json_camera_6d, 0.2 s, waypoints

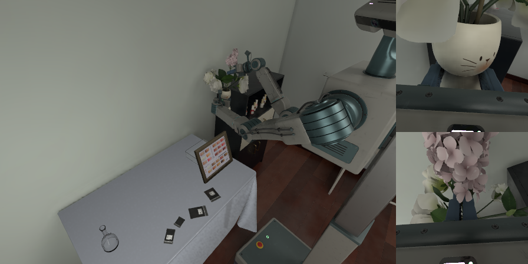R 209 -394 1327, -70 3 71, 71 -13 70, 3. L 195 -235 1426, 37 -41 83, 93 22 -30, 53. Camera 1715, 0 -81 -58
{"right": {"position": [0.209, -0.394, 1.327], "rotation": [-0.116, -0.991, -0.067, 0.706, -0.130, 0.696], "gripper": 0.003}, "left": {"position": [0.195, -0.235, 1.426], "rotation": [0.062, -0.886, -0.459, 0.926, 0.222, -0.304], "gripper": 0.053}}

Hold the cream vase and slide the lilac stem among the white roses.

{"right": {"position": [0.206, -0.390, 1.313], "rotation": [-0.148, -0.966, -0.213, 0.722, -0.253, 0.644], "gripper": 0.000}, "left": {"position": [0.195, -0.236, 1.424], "rotation": [0.062, -0.885, -0.461, 0.926, 0.223, -0.304], "gripper": 0.043}}
